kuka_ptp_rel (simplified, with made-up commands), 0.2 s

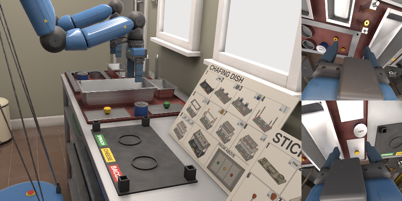R joints 0 14 94 0 -109 -1, 518 -220 162, 0 0 -100, 0 -100 0, 82. L joints -12 20 92 0 -112 12, 540 122 195, 0 0 -100, 0 -100 0, 82. Torso joints 816. Base. Camera 76 -1410 490, 38 87 -32, 92 -39 4

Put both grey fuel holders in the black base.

R: PTP_REL {A1 -3.13, A2 -0.98, A3 -1.06, A4 0.00, A5 2.02, A6 3.13}
L: PTP_REL {A1 -1.52, A2 -3.60, A3 2.55, A4 0.00, A5 1.04, A6 1.52}
